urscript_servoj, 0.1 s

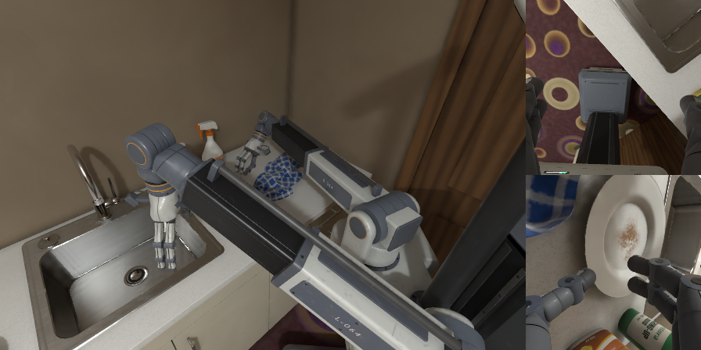R joints 59 90 226 42 -107 -109, 479 -585 1003, 40 57 -72, 40 60 70, 30, tips 0 -26 144, 12 21 145, -12 21 145. L joints -24 115 187 0 -115 114, 552 -58 1191, 0 0 -100, 0 -100 0, 126, tips 0 75 145, 12 -74 147, -12 -74 147. Torso joints 666. Camera 323 340 1675, 6 -80 -60, -100 -7 -1
servoj([1.0318, 1.5760, 0.226, 0.7252, -1.8680, -1.8955]) # right
rq_move(195) # right
set_thumb([0.000, -0.026, 0.144]) # right
set_index([0.012, 0.021, 0.145]) # right
set_middle([-0.012, 0.021, 0.145]) # right
servoj([-0.4244, 2.0139, 0.187, -0.0002, -2.0102, 1.9948]) # left
rq_move(0) # left
set_thumb([0.000, 0.075, 0.145]) # left
set_index([0.012, -0.074, 0.147]) # left
set_middle([-0.012, -0.074, 0.147]) # left
set_torso([0.666])

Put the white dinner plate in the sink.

servoj([1.0352, 1.5706, 0.226, 0.7356, -1.8614, -1.8835]) # right
rq_move(175) # right
set_thumb([0.000, -0.029, 0.146]) # right
set_index([0.012, 0.029, 0.147]) # right
set_middle([-0.012, 0.029, 0.147]) # right
